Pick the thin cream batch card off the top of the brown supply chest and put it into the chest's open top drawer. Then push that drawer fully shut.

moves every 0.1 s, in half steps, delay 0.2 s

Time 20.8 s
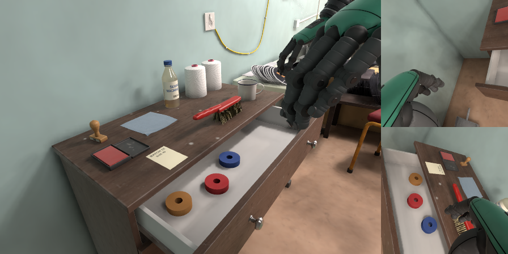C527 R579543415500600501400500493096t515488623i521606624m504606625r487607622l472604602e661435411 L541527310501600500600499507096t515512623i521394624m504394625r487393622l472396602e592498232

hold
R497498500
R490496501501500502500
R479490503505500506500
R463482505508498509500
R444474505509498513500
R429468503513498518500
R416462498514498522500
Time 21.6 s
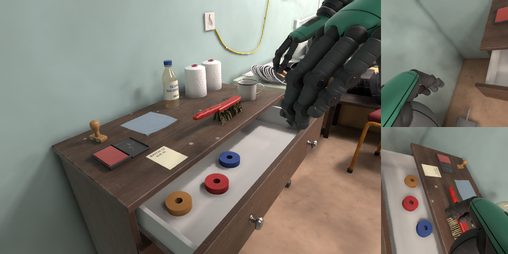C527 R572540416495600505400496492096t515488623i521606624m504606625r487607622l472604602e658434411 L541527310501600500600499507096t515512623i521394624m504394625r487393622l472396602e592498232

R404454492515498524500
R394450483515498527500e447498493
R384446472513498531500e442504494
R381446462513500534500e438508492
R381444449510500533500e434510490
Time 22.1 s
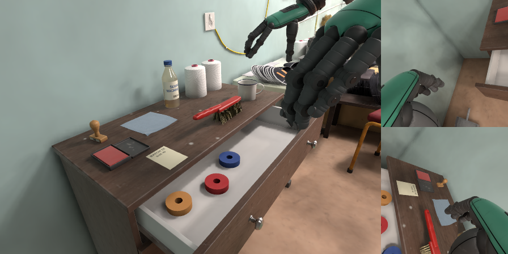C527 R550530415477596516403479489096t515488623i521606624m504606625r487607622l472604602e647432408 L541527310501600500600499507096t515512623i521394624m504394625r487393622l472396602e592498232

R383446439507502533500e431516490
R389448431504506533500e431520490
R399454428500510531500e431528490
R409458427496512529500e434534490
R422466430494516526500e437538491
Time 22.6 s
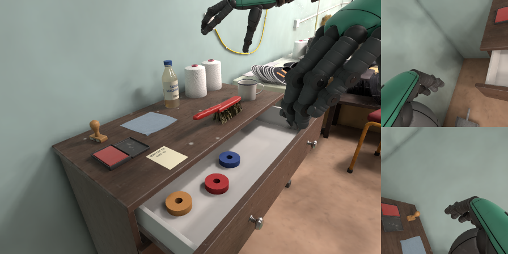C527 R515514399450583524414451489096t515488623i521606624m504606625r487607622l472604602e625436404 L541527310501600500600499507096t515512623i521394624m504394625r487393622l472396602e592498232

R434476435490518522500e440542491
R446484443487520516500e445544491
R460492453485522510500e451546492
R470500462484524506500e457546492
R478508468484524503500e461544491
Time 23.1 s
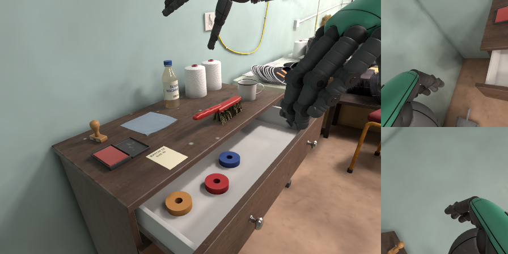C527 R497507384439575527423436505096t515488623i521606624m504606625r487607622l472604602e612444402 L541527310501600500600499507096t515512623i521394624m504394625r487393622l472396602e592498232

R486514475486524499500e467540492
R494516481486522496500e472540495
R498516486488520495500e478534495
R502516490489516493500e483526496
R504514492490512495500e490518498
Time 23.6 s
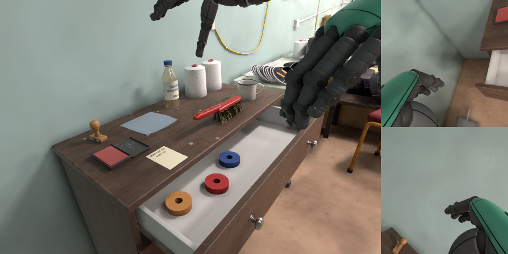C527 R492510376445578529428438530096t515488623i521606624m504606625r487607622l472604602e603455399 L541527310501600500600499507096t515512623i521394624m504394625r487393622l472396602e592498232

R502512496493510495500e493514498
R502508499496506495500e496508498
R502502499e498506501
Re501500502
hold
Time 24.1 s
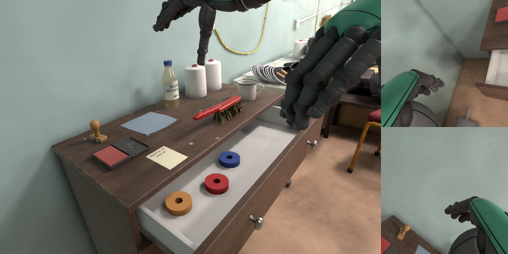C527 R493514375452583529429444542096t515488623i521606624m504606625r487607622l472604602e599460398 L541527310501600500600499507096t515512623i521394624m504394625r487393622l472396602e592498232

hold
hold
R499502498 L500504500
R500512500e497510500 L500512500e501528504
R500524500e498520501 L500522500e501548507
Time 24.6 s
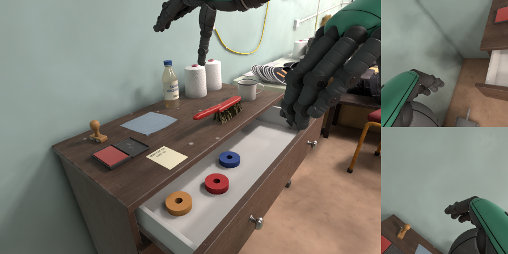C527 R493514375452583529429444543096t515488623i521606624m504606625r487607622l472604602e599460398 L541527310501600500600499507096t515512623i521394624m504394625r487393622l472396602e592498232

R500534500e497532503 L500532500e496560508
R497538500e495538504 L499538498e495564507
R500548500e495542504 L500548500e495570507
R500554500e493544504 L500552500e496572508
R500550500e493544504 L500550500e495570507
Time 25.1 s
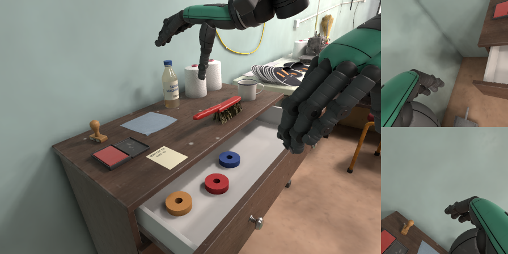C527 R493522375453583529429444542096t515488623i521606624m504606625r487607622l472604602e598466399 L541536310501600500600499507096t515512623i521394624m504394625r487393622l472396602e592510234

R500546500e494544505 L500548500500500497500e494566505
R500544500e495544507 L500544500e492562506
R500544500e494544508 L500542500500500500500e493560504
R500540500e494544508 L500540500e491558505
R500540500e494544508 L500542500e491560505
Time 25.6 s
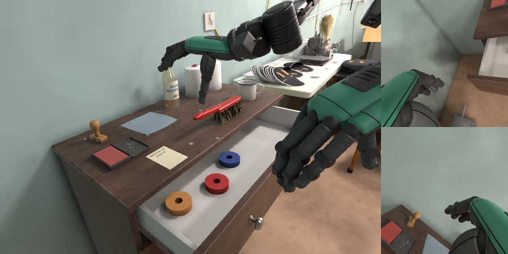C527 R493536375452583529429444542096t515488623i521606624m504606625r487607622l472604602e596478400 L541549310502600500600498507096t515512623i521394624m504394625r487393622l472396602e590528235

R500540500e494544508 L501540502e490558506
R500544500e494544508 L502544499e491560505
R500542500499500498500e494544508 L500542500e491558505
R500540500e494544508 L500540500e490558506
R500538500e494544508 L500538500e488556507
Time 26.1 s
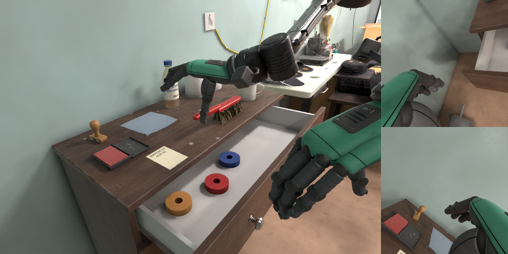C527 R493548375453583529428444543096t515488623i521606624m504606625r487607622l472604602e595490402 L541561310502600500600498507096t515512623i521394624m504394625r487393622l472396602e588544236

R500542500e494546508 L500542500e488560507
R500542500e492548509 L500544500e488562507
R500542500502500499500e493550511 L500540500e486562509
R500542500e493550511 L502542499e485560507
R501542502e493550511 L500542500e481554502
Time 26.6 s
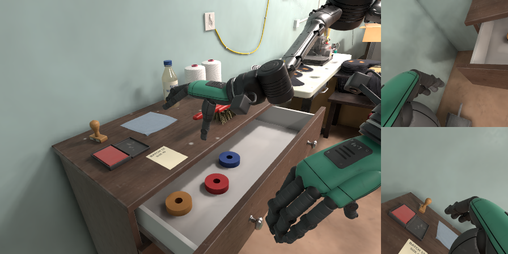C527 R493559375453584528428445543096t515488623i521606624m504606625r487607622l472604602e593502404 L541572310502600500600498507096t515512623i521394624m504394625r487393622l472396602e585560238

R500542500e493552511 L500544500e475540495
R500538500e495552512 L501538502e470528488
R500538500e496550511 L502540499e468520483
R503538500e495550509 L502538499e466518481
R503538500e496552511 L502538499e466518484
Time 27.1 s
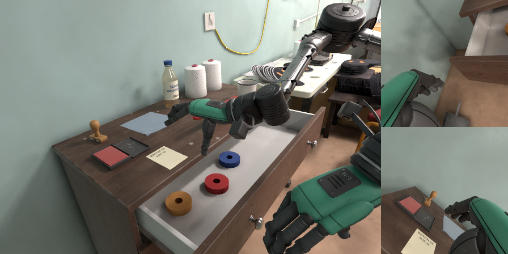C527 R493571375453584529428445543096t515488623i521606624m504606625r487607622l472604602e591518408 L541584310501600500600499507096t515512623i521394624m504394625r487393622l472396602e578573236

R500534500500500503500e497552513 L500534500e466518489
R500526500e499552511 L501528502e467518493
R503516500e500542510 L503518500500500500500e472514497
Le485504497
R503496500
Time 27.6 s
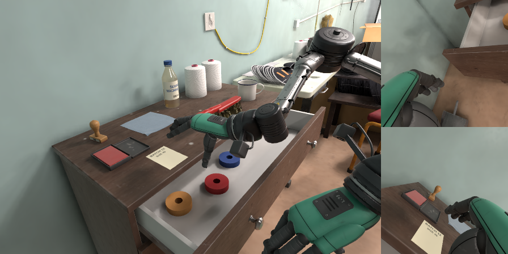C527 R493579375452583529429445543096t515488623i521606624m504606625r487607622l472604602e591529410 L541592310501600500600499507096t515512623i521394624m504394625r487393622l472396602e571577234

L503498500
R503504500500500500500 L503504500500500500500
hold
hold
R495512507502500503500t500504501i500497501m500496500r500496500l500497502
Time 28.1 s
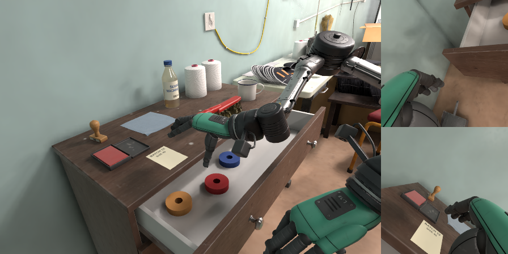C527 R493578375452583529429444543096t515488623i521606624m504606625r487607622l472604602e592532411 L541592310501600500600499507096t515512623i521394624m504394625r487393622l472396602e569577234

R491524515504500505500i500495501m500495500r500495500
R484542522505500509500m500495500r500495500l500497502
R479552529507500512500t500503500i500496500m500499500r500496500l500497502
R477562536508500514500t500510502i500496501m500498500
R473562537510500515500t500503500i500498500m500498500
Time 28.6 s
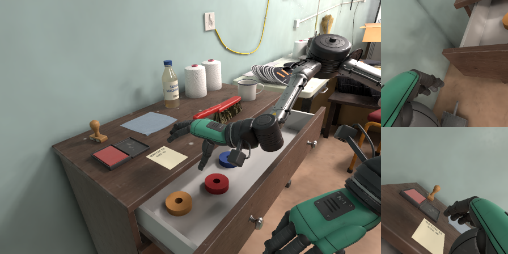C527 R491584378448580531432440541094t515492624i521600625m504601625r488601622l472601604e591534411 L541592310501600500600499507096t515512623i521394624m504394625r487393622l472396602e569577233

R471552531507500512500t500507501i500496500m500497500
R470538523505500509500t500513501i500493501m500496500
R477524516502500506500t500497500i500502500m500499500
R486514511t500493499
R492506506501500502500t500491498
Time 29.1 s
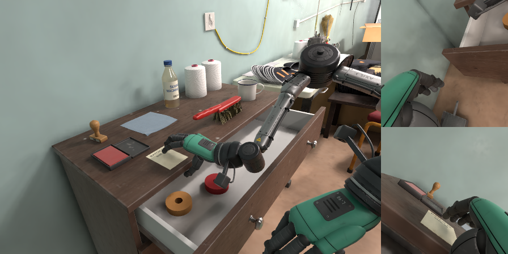C527 R483597386440572536438430537077t515504626i521593626m504598625r488599622l472599605e585540409 L541592310501600500600499507096t515512623i521394624m504394625r487393622l472396602e569577233

R497502502t500496499 L500500500
hold
Rt500501500
hold
R502504499
R500510500
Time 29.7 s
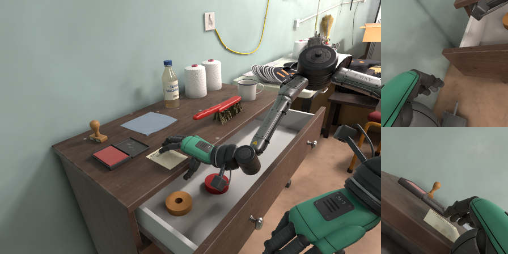C527 R482598388440571537439429536089t515494624i521598626m504598625r488599622l472599605e584541408 L541592310501600500600499507096t515512623i521394624m504394625r487393622l472396602e569577233

R500512500
R500512500
R502512499
R502512499
R500498500i500499500
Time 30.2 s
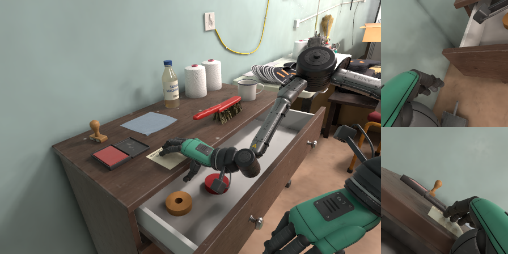C527 R481601388440571537439429536089t515495624i521599626m504598625r488599622l472599605e583541408 L541592310501600500600499507096t515512623i521394624m504394625r487393622l472396602e569577233

hold
Ri500498500m500498500
Rm500499500
hold
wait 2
R501502502
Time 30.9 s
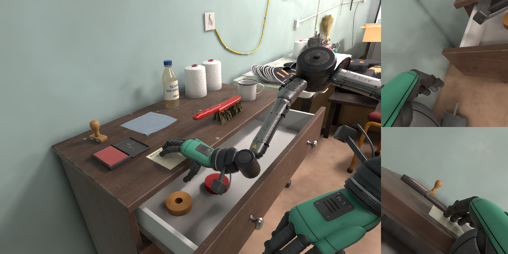C527 R481601388440571537439429536088t515495624i521598625m504598625r488599622l472599605e583541408 L541592310501600500600499507096t515512623i521394624m504394625r487393622l472396602e569577233

hold
R505502496
R509502493
R516502488
R522500483
R526500477
R529500475
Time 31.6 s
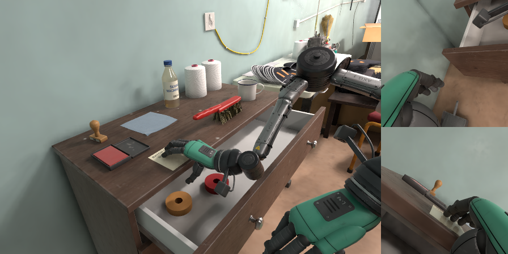C527 R485601385439571537439429536089t515495624i521599625m504599625r488599622l472599605e583541408 L541592310501600500600499507096t515512623i521394624m504394625r487393622l472396602e569577233

R529500475i500498501
R527500476
R521500481m500498501
R515502486
R508502494
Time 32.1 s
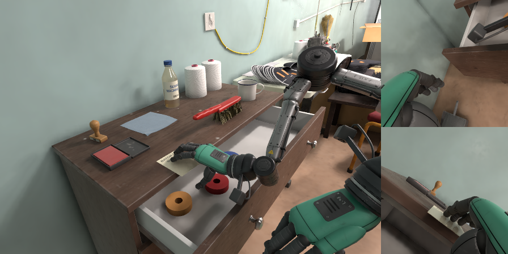C527 R491601379439571537439429536089t515495624i521599626m504599625r488599622l472599605e583541408 L541592310501600500600499507096t515512623i521394624m504394625r487393622l472396602e569577233

Rm500498500
Ri500497500
hold
R500500500500500500500t500502500i500499500m500499500l500501499
R500498500t500508500i500501500m500501500r500494500l501497501
R500494500t500513500r500488500l501494503
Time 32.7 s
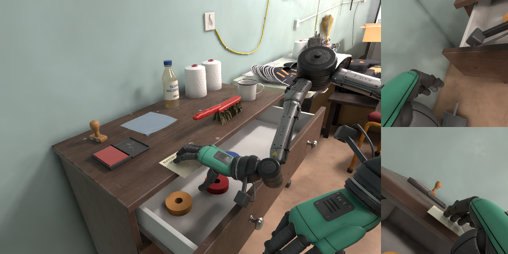C527 R492601378439570537440429536088t515495624i521599625m504599625r488599622l472599605e583541408 L541592310501600500600499507096t515512623i521394624m504394625r487393622l472396602e569577233

R498488501t500513500r500488500
R498480501t500513500r500499500l500491503
R496476501t500512500r500504500l500491502
R491474502t500503500i500496501m500498500r500504500l500502499
R487478503t500504500i500493501m500496500r500499500
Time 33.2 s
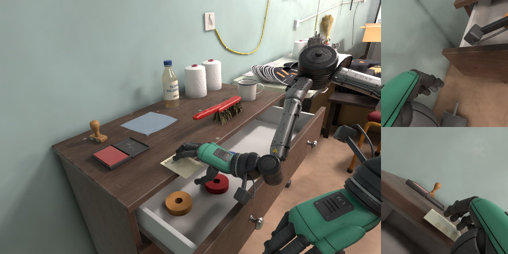C527 R492598378439571537439429536072t516512624i521600625m504600626r488590622l473590609e584540409 L541592310501600500600499507096t515512623i521394624m504394625r487393622l472396602e569577233

R487482503i500495500m500495500r500494500l500494500
R491486502t499502500i500492499m500491500r500489500l500485501
R496490501t499501500i500491499m500488500r500488500
R498494501t500501500i500489500m500488500r500488500l500494500
Ri500487500m500488500r500495500
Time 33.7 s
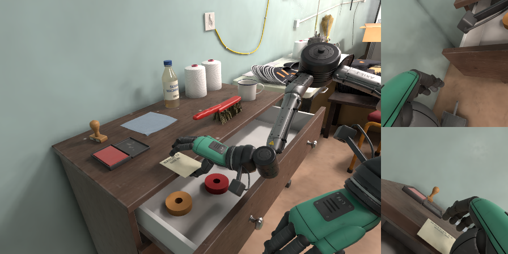C527 R489594379439571537439429536058t515517624i521590625m504592625r488584622l473580609e585539409 L541592310501600500600499507096t515512623i521394624m504394625r487393622l472396602e569577233

Rt500498500i500497500m500496500r500501500l500504500
R500500500t500504500i500499500r500501500l500502500
Rt500501500i500497500m500497500r500496500l500496500
Rt500504500i500490500m500491500
Rt500504500i500489500m500488500r500495500l500494500
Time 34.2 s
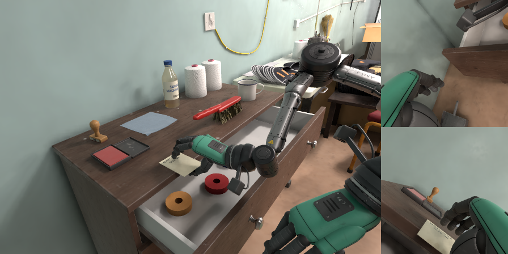C527 R489593379439571537439429536046t515519624i521580625m504581626r488578622l472579609e585539409 L541592310501600500600499507096t515512623i521394624m504394625r487393622l472396602e569577233

Ri500495500m500494500r500495500l500495500
Rt500504500i500496500m500495500r500495500
Rt500499500i500499500m500499500
Rt500504499i500496499m500497499
R500498500t500502500i500497500m500497500r500497500l500497500
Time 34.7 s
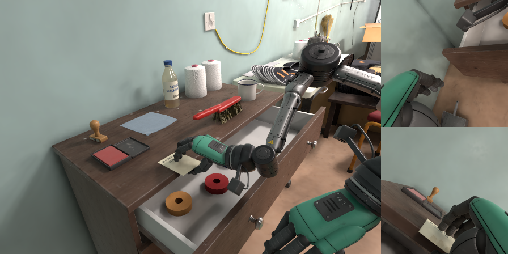C527 R489593379439571537439429536030t515524624i521569625m504569626r488569622l472571609e585539409 L541592310501600500600499507096t515512623i521394624m504394625r487393622l472396602e569577233

R500490500t500504500i500497500m500497500r500497500
R500480500t500503500i500497500m500495500r500495500l500495500
R500470500t500504500i500495500m500495500r500495500l500495500
R497464502t500504500m500495500r500495500l500495500
R495460504t500504500i500496500m500495500r500494500l500495500
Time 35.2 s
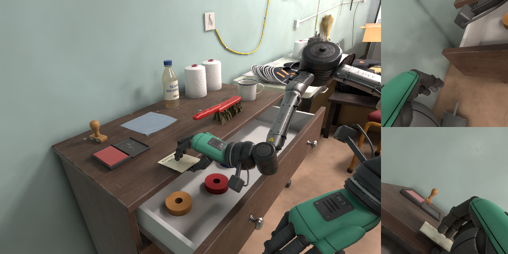C527 R489591379439571537439429536021t515528624i521564625m504564625r488564622l472566609e586538409 L541592310501600500600499507096t515512623i521394624m504394625r487393622l472396602e569577233

R495464507t500504500i500495500m500495500r500494500l500495500
R495470507t500504500m500495500r500494500l500495500
R495476507t500504500i500495500m500495500r500494500l501495500
R494484505t499504500i500495500m500495500r500495500l501495500
R495490504t499504500i500495500m500495500l500495500
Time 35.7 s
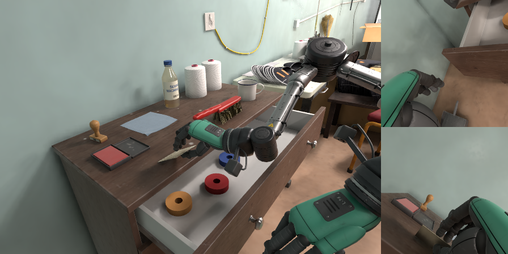C527 R488582380439571537439429536008t516534624i521557625m504556626r488555622l472558609e588536410 L541592310501600500600499507096t515512623i521394624m504394625r487393622l472396602e569577233

Rt500504500i500495500l500497500
R500496500t500504500
R502488499t500501500i500498500r500498500l500499500
R503478498t501505498i500497498m500498498r500495500l500496500
R506474495t501509497i500495498m500497498
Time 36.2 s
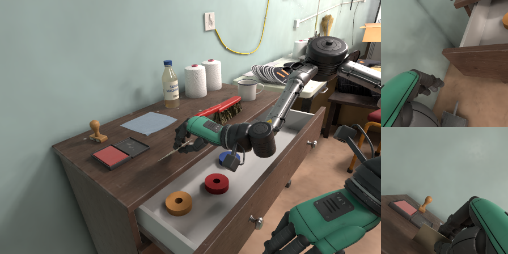C527 R487580381439571537439429536000t515538625i521552626m504551626r488551622l472553609e589535411 L541592310501600500600499507096t515512623i521394624m504394625r487393622l472396602e569577233

R506476495t501512496i499494497m500497498
R505484496t501511496r500498499
R502492499i499493497m500497499
hold
hold
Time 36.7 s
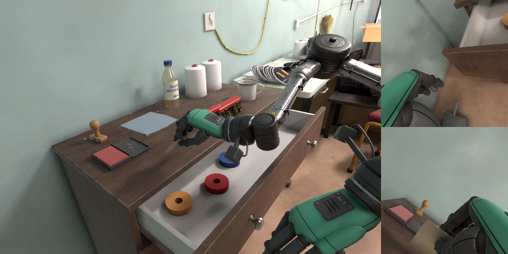C527 R488575380439571537439429536000t515540624i520552625m504550625r487547622l472549609e591534411 L541592310501600500600499507096t515512623i521394624m504394625r487393622l472396602e569577233

R514496499499496498500
R530490499498490497500
R550484499498482494500
R563480499497476492500
R573480506497470490500
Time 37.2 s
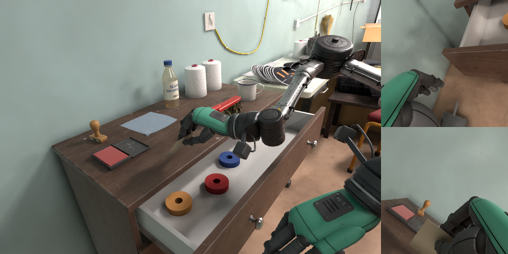C527 R492574380439572533436431534000t515539624i521551625m504549625r487547622l472549609e594535414 L541592310501600500600499507096t515512623i521394624m504394625r487393622l472396602e569577233

R574484513497468490500
R561492516499472493500
R544496517499478496500
R532498518499480496500t500510497
R532500518501480494500
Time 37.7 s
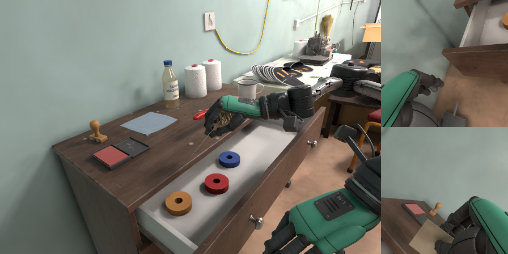C527 R509570381438577516425436517000t515539624i521551625m504549625r487547622l472549609e619556427 L541592310501600500600499507096t515512623i521394624m504394625r487393622l472396602e569577233

R544500527501476492500
R556500535501470489500
R562500540501464489500e576564474
R562502540501464489500e567544475
R561506539501464489500e554532478
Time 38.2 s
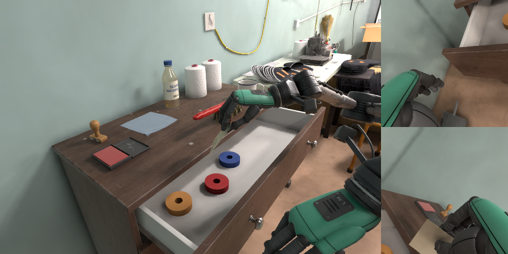C527 R521571387442581502418442500000t515539624i521551625m504549625r487547622l472549609e635579424 L541592310501600500600499507096t515512623i521394624m504394625r487393622l472396602e569577233

R555510538501464489500
R550518537500462490500 L500498500
R546528536500462490500
R541546536501462492500t499510496m501499499
R537560537503462495500
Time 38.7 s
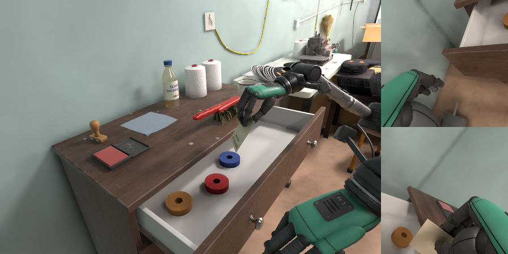C527 R536574397451586484419448473000t515539624i521551625m504549625r487547622l472549609e648589418 L541592310501600500600499507096t515512623i521394624m504394625r487393622l472396602e569578233

R531574537503462495500
R524582534502462496500
R518586529502464496500
R514586525503468498500
R508574517502476499500e491500502
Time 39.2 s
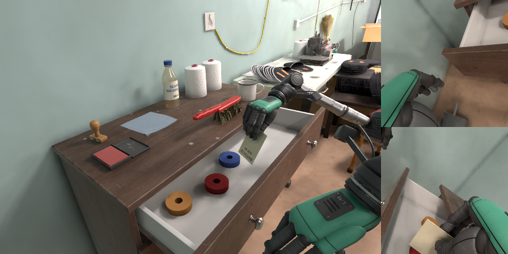C527 R545592406462588470431452446000t515539624i521551625m504550625r487547622l472549609e650595414 L541592310501600500600499507096t515512623i521394624m504394625r487393622l472396602e569577233

R503560508500482500500
R500544503502488499500
R498530501502492499500t500507498i500494498m500499500
R498518501t500502499i500498499r500499500
R501510502t500499500i500501500m500501500r500501500
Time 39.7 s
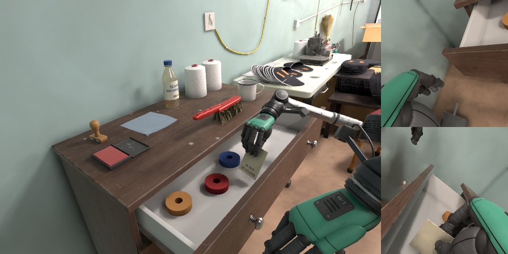C527 R546609408469588465441453434000t515539624i521551625m504550625r487547622l472549609e648597413 L541592310501600500600499507096t515512623i521394624m504394625r487393622l472396602e569577233

R504506502502500499500t500499500r500502500l500502500
R507508505503500498500t500499500i500502500m500503500r500503500l500503500
R509510511506500495500t500498500i500503500m500503500r500503500l500504500
R511514514509500493500t500494500i500507500m500508500r500507500l500506500
R515518516511500491500t500489500i500513500m500513500r500513500l500517500
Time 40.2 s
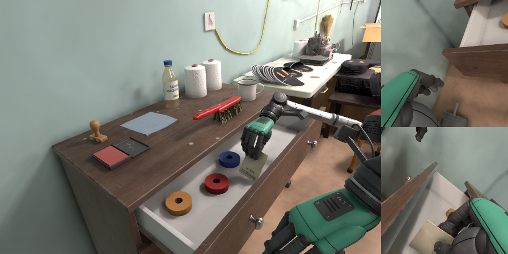C527 R547612409470589466442455433000t515537624i521553625m504552625r487550622l472551609e647597413 L541592310501600500600499507096t515512623i521394624m504394625r487393622l472396602e569577233

R516522518511500491500t500484500i500516500m500515500r500517500l499519500
R516522518511502489500t500489500m500513500r501512499l500515500
R515524519513502487500i500507500r500510500l501509500
R515526516516500488500r500507500l501504500
R514528515516498488500
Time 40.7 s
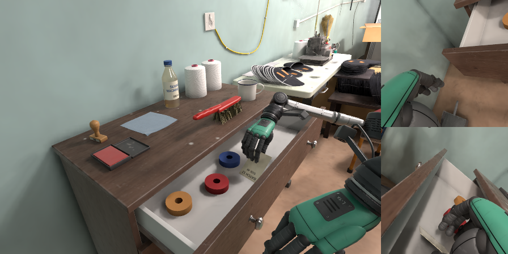C527 R551617414479594475438467429034t515522624i521571625m504570625r488567621l472572609e649595414 L541592310501600500600499507096t515512623i521394624m504394625r487393622l472396602e569577233

R515524516513500487500r500502500
R516520520511500489500
R519512521
R518504519
R513500513
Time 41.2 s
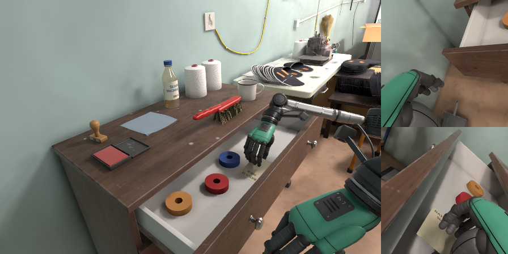C527 R556624419489598486435483426036t515521624i521572625m504572625r487573622l473575609e650592416 L541592310501600500600499507096t515512623i521394624m504394625r487393622l472396602e569577233

hold
R500498500
hold
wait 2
R500496500 L500494500
R500486500501500502500e499496496 L502484499e506486501
